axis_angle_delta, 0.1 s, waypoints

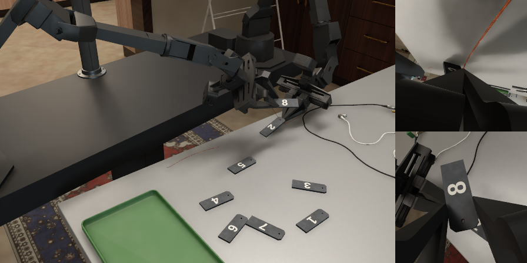R 372 151 105, 38 67 -63, 62 -70 -37, 24. L 366 221 26, -1 -85 -52, 100 0 -1, 0. Camera 824 -529 535, -61 58 -54, 69 72 0

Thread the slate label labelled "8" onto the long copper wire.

right position: 0.1 0.3 -0.7; rotation: -1.00 0.10 0.00 0.9; gripper: 1.4
left position: 0.0 0.0 0.0; rotation: 0.45 0.37 -0.82 0.3; gripper: 0.1
